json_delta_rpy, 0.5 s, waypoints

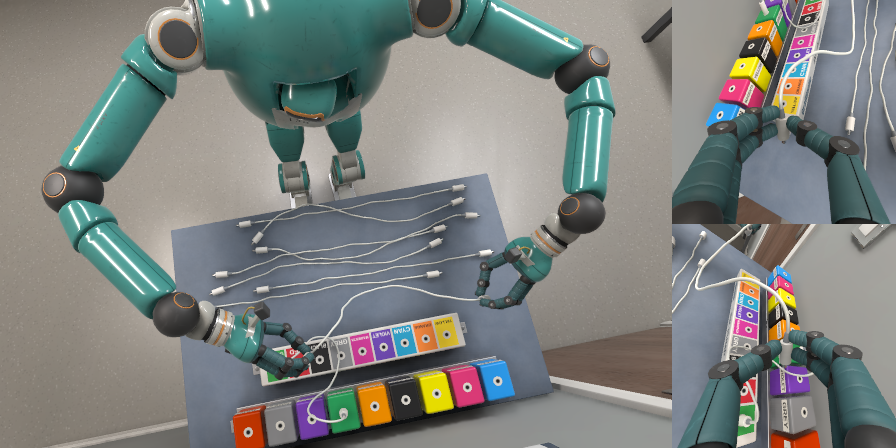R 642 -114 208, 44 78 -44, 75 -5 66, 7, tips 0 -10 144, 12 13 146, -12 14 147. L 599 262 153, 44 -64 -63, -89 -22 -40, 6, tips 0 11 145, 12 -12 146, -12 -13 147. Base. Camera 618 -48 992, -26 5 -97, 18 98 0

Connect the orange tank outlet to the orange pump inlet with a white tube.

{"right": {"position": {"x": 70.5, "y": 65.0, "z": 27.6}, "rotation": {"roll": 29.0, "pitch": 7.3, "yaw": -14.6}, "grip": 0.00, "thumb": {"thumb_x": 0.0, "thumb_y": 15.5, "thumb_z": -7.8}, "index": {"index_x": 0.0, "index_y": -11.8, "index_z": -4.7}, "middle": {"middle_x": 0.0, "middle_y": -14.2, "middle_z": -6.0}}, "left": {"position": {"x": 10.2, "y": -61.3, "z": -11.6}, "rotation": {"roll": -23.5, "pitch": -4.8, "yaw": 14.8}, "grip": 0.00, "thumb": {"thumb_x": 0.0, "thumb_y": -17.8, "thumb_z": -8.6}, "index": {"index_x": 0.0, "index_y": 13.0, "index_z": -5.2}, "middle": {"middle_x": 0.0, "middle_y": 16.5, "middle_z": -6.6}}, "base": {"forward": -0.2, "left": 0.0, "turn_left": 0.0}}
